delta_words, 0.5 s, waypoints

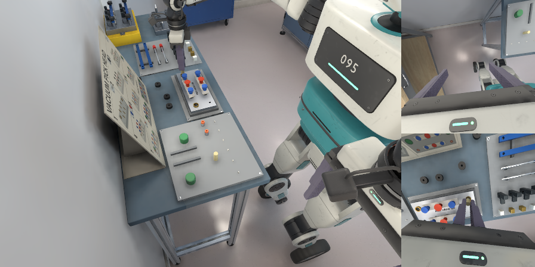R -100 588 827, 0 100 0, 5 0 100, 13. L 204 404 114, 0 100 0, -30 0 95, 128. Base. Camera 653, -3 78 62, 100 4 0

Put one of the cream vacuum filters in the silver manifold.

R down 7 close 5 L right 0 B500500500
